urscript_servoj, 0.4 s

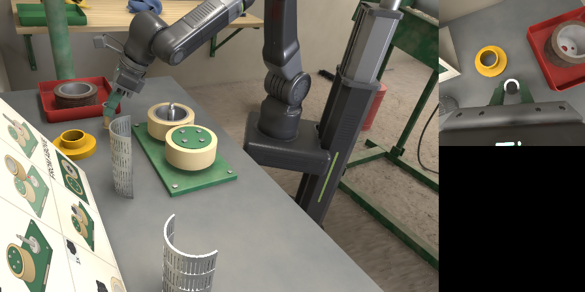R joints -47 32 87 -21 38 -139, 535 354 81, 44 16 -88, 34 -94 0, 29. Torso joints 351. Camera 205 1061 494, 4 -83 -56, -99 -13 11
servoj([-0.8255, 0.5520, 1.5142, -0.3626, 0.6611, -2.4266])
rq_move(188)
set_torso([0.351])

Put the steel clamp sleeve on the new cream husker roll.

servoj([-0.8901, 0.3789, 1.4872, -0.2997, 0.8509, -2.4970])
rq_move(255)
